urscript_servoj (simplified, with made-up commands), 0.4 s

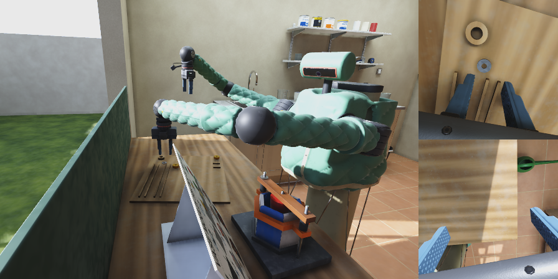R joints 132 80 -101 111 -72 116 -146, 568 -559 1174, 0 0 -100, 0 -100 0, 110. L joints 101 5 -97 80 102 -86 -36, 783 -226 930, -1 0 -100, -94 34 1, 38. Torso joints 530. Camera 992 785 1344, -37 -87 -32, -92 38 3
right: servoj([2.3036, 1.4001, -1.7543, 1.9288, -1.2556, 2.0243, -2.5519])
right: rq_move(0)
left: servoj([1.7591, 0.0812, -1.6974, 1.3924, 1.7796, -1.4933, -0.6215])
left: rq_move(168)
set_torso([0.530])

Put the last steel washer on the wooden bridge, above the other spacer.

right: servoj([2.3040, 1.3995, -1.7540, 1.9296, -1.2546, 2.0243, -2.5504])
left: servoj([1.7507, 0.0638, -1.6936, 1.3687, 1.7682, -1.4905, -0.6581])
